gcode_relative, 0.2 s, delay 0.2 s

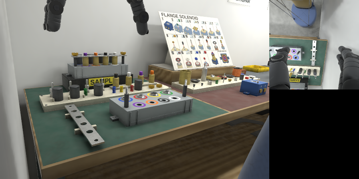R 417 238 284, 0 0 -100, 0 100 0, 152, tips 0 -92 177, 15 90 178, -15 90 178. Base. Camera 55 386 268, 81 -51 -28, -52 -85 4

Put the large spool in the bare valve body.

G91 G1 X33.5 Y-14.4 Z-11.0 A0.0 B0.0 C-2.3 S135.5
M100 (thumb) 0.0 6.0 0.0
M100 (index) 0.0 -6.0 0.0
M100 (middle) 0.0 -6.0 0.0
